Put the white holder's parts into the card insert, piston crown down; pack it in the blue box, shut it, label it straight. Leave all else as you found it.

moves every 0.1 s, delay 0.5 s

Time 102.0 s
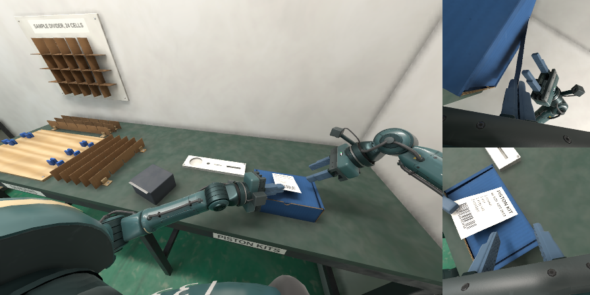C535 R571593343452581534553496585054e616559252 L547595329595515526507405530000e422603296 E522536

R494511506
R498510502
R500509501500501500500 L500500500
R500505500
R500502500
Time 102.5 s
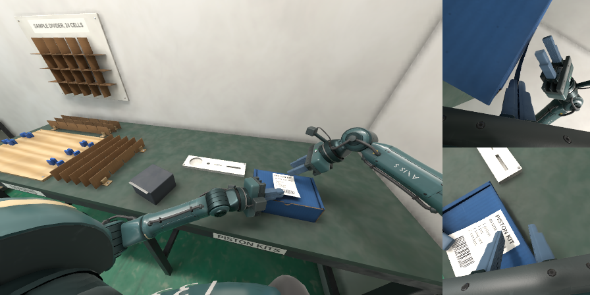C535 R558598353451581534553496585039e608560263 L547599327595515526507405531000e423604294 E522536

hold
hold
L500500500500500500510
hold
hold
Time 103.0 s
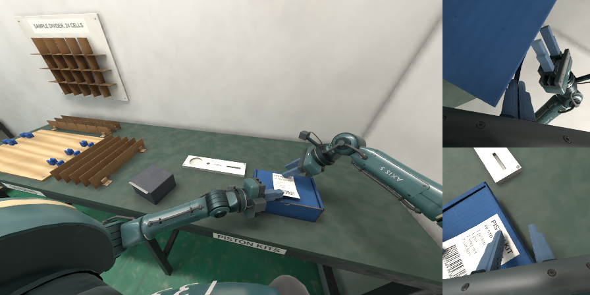C535 R556602354452581534553496584039e606562264 L547600327595515526507405531000e422604294 E522536

hold
L497500499
L493498498
R500498500 L485496496
R500493499 L478494495
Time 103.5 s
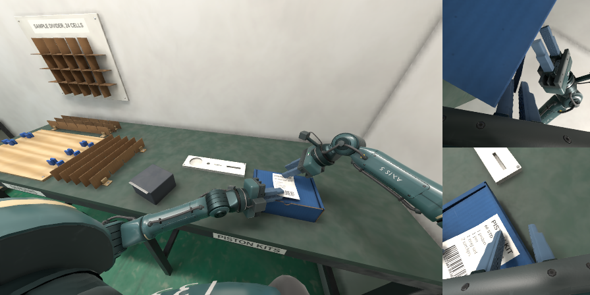C535 R556602354452581534553496584039e606562264 L547600327595515526507405530010e422604294 E522536

R498488493 L475491497
R496487482 L478487501
R494491472 L481485504
R493498466 L484483507
R494504469 L485483508
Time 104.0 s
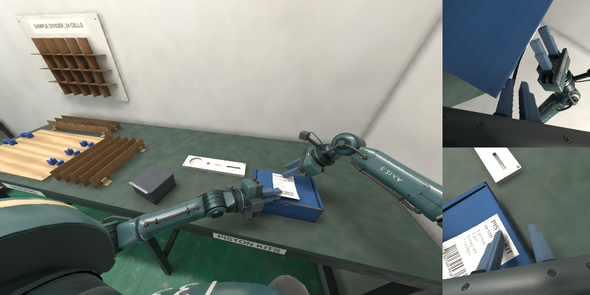C535 R556602354452581534553496584039e606562264 L544599326595515526507405531010e419604293 E522536

R496509479 L485483509
R497511490 L486484508
R499512496 L489488506
R500510498 L493492504
R500506500500500499500
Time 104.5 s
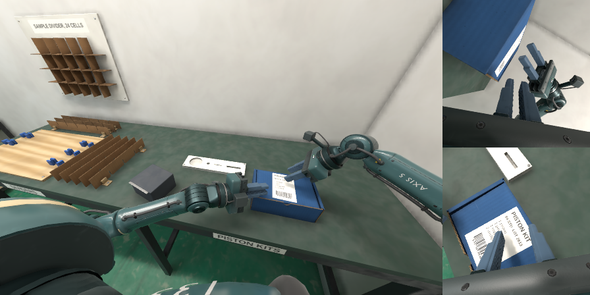C535 R554598343452580535554496584039e612561257 L532593327595516527507405531010e408596294 E522536

R500500500
R499495499
R498493494
R497495486
R498502485
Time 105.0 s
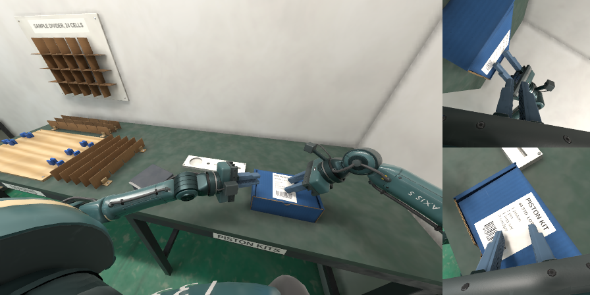C535 R553603337451580534553496584039e615564252 L526586331595516527507405531010e401588298 E522536

R499506490
R499507496
R499506499
R500501500
R500495500
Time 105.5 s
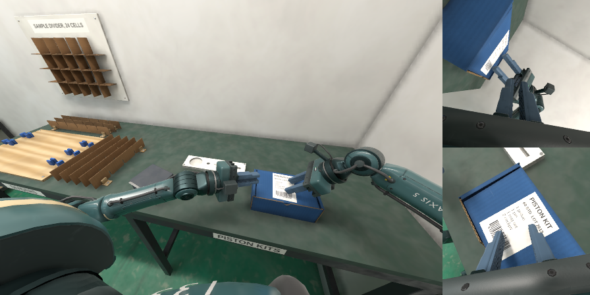C535 R552601334452581534553496584039e616563250 L526585331595515527507405531010e401588298 E522536

R501486501
R504475501
R513470502
R525468504
R532471505500500501500
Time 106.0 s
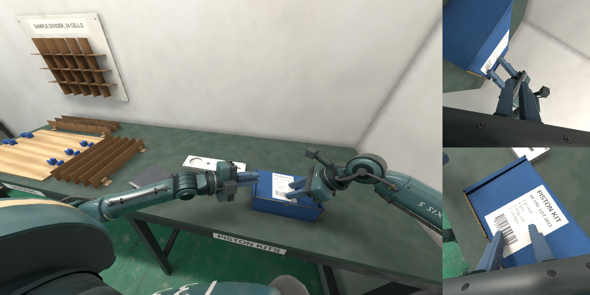C535 R552603332452581535553496584039e617564248 L526585331595515527507405531010e401588298 E522535

R531476505
R525483504
R517488503
R509493501
hold
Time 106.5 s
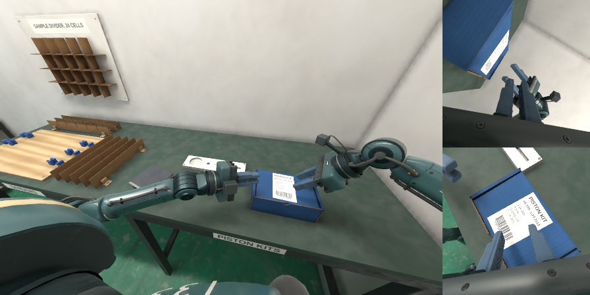C535 R557591333452581534554496584039e618559248 L526585331595515527507405531010e401588298 E522536

hold
hold
R496505503
R492510505
R484518509
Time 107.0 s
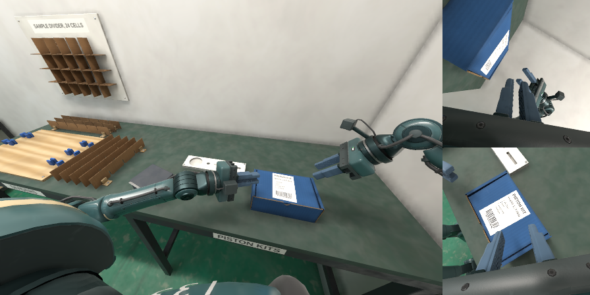C535 R569582335452581534554496584039e620555247 L526585331595515527507405531010e401588298 E522536

R478524513
R474528515
R475528514
R481523510
R489517507
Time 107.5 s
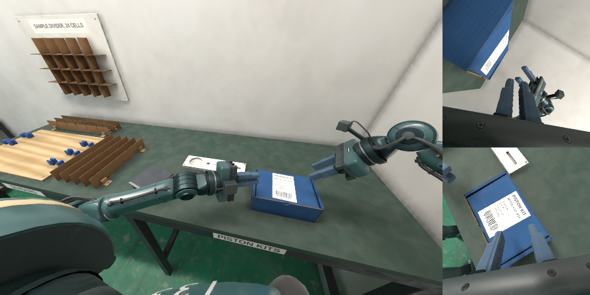C535 R567585336452581534554496584039e619556248 L526585331595516527507405531010e401588298 E522536

R495514503
R498512501
R500509501
R500508500
R500505500
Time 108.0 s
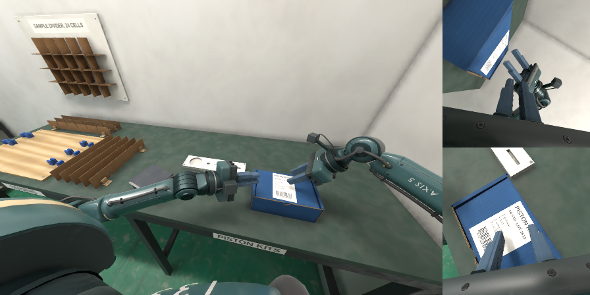C535 R555598342452581534554496584039e613562255 L526585331595516527507405531010e401588298 E522536

hold
R500504500500500499500
hold
hold
R500500500500500500531
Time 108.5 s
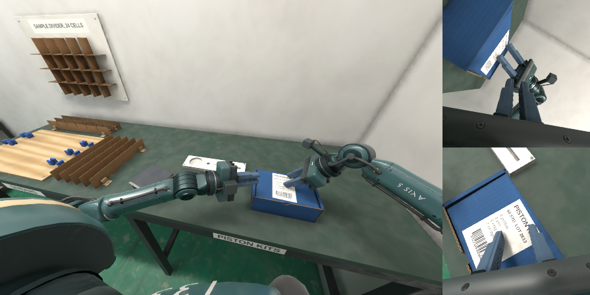C535 R554603343451580535554496584038e612564256 L526585331595515527507405531010e401588298 E522536

R500493499
R502482498
R507472496
R516468491
R525469486
R528473484e515484482
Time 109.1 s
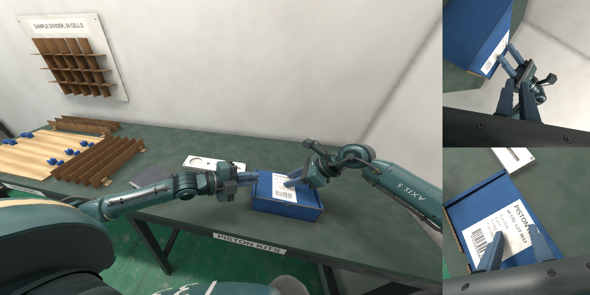C535 R554602343452580535554496584042e612564256 L526585331595515527507405531010e401588298 E522535

R525479485499499500500
R518485490
R511491494
R505496497
hold
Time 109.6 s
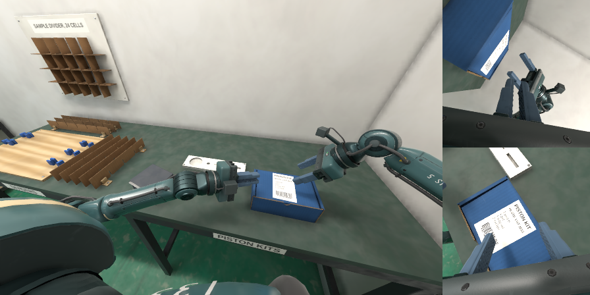C535 R561589339452580535554495584070e616559252 L526585331595515527507405531010e401588298 E522536

hold
hold
hold
hold
R500500500
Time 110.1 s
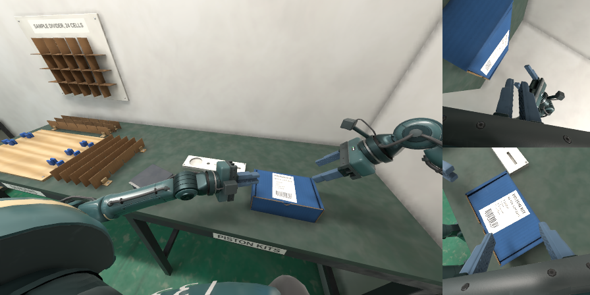C535 R569582335452581534553496585070e620554247 L526585331595516527507405531010e401588298 E522536

hold
hold
hold
hold
hold
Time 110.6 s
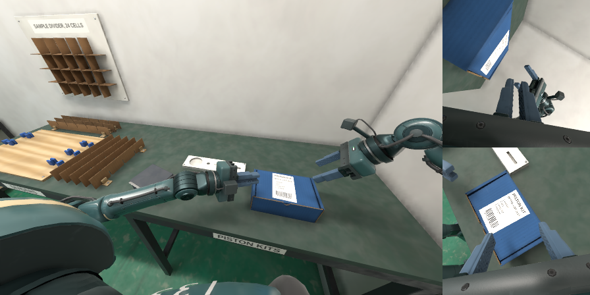C535 R569582335452581534553496585070e620554247 L526585331595515527507405531010e401588298 E522536

hold
hold
hold
hold
hold
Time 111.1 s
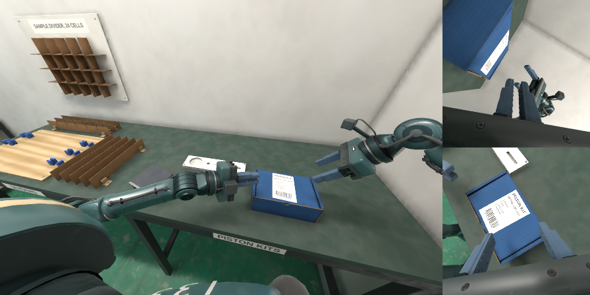C535 R569582335452581534553496585070e620554247 L526585331595515527507405531010e401588298 E522536

done
